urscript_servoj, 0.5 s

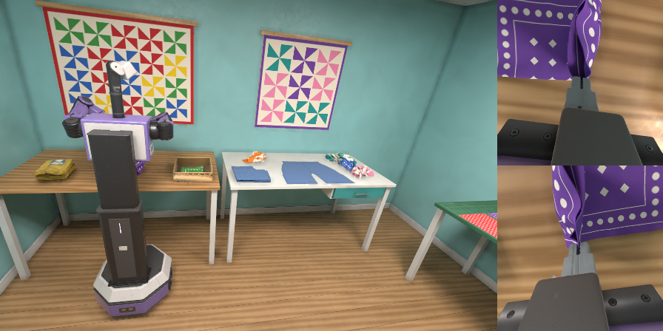R joints 93 -3 61 57 91 92 22, 514 27 128, -21 -5 -98, -6 100 -3, 3. L joints 110 15 53 127 44 69 -81, 364 21 131, 34 -5 -94, -6 -100 4, 2. Torso joints 832. Base. Camera -1434 -453 881, 90 -20 -39, -18 -98 9
servoj([1.6273, -0.0506, 1.0625, 1.0034, 1.5886, 1.6011, 0.3913]) # right
rq_move(247) # right
servoj([1.9157, 0.2554, 0.9222, 2.2246, 0.7756, 1.2029, -1.4214]) # left
rq_move(250) # left
set_torso([0.832])
set_base([0.000, 0.000, 0.0000])

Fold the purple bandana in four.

servoj([1.6428, 0.0180, 1.0644, 1.0816, 1.5859, 1.5777, 0.4411]) # right
rq_move(241) # right
servoj([1.9083, 0.2212, 0.9366, 2.2033, 0.7874, 1.1956, -1.4433]) # left
rq_move(255) # left
set_base([0.002, 0.000, 0.0465])
